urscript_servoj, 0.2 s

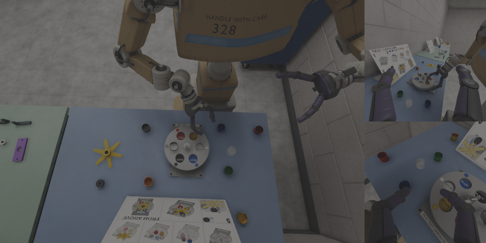R joints -9 30 -33 131 -24 -58 125, 305 -109 902, 54 43 -72, 63 -77 1, 64, tips 0 -41 146, 0 40 147. L joints 5 43 0 131 -53 18 157, 318 117 1149, 23 -97 -7, -95 -24 17, 126, tips 0 75 146, 0 -74 147. Torso joints 587. Base. Camera 544 -239 1630, -35 3 -94, 10 99 0
servoj([-0.1508, 0.5210, -0.5829, 2.2877, -0.4262, -1.0161, 2.1750]) # right
rq_move(126) # right
set_thumb([0.000, -0.041, 0.146]) # right
set_index([0.000, 0.040, 0.147]) # right
servoj([0.0888, 0.7580, -0.0071, 2.2842, -0.9298, 0.3068, 2.7346]) # left
rq_move(0) # left
set_thumb([0.000, 0.075, 0.146]) # left
set_index([0.000, -0.074, 0.147]) # left
set_torso([0.587])
set_base([0.000, 0.000, 0.0000])

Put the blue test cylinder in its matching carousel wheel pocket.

servoj([-0.1109, 0.4474, -0.6626, 2.2182, -0.4582, -1.0059, 2.1044]) # right
rq_move(125) # right
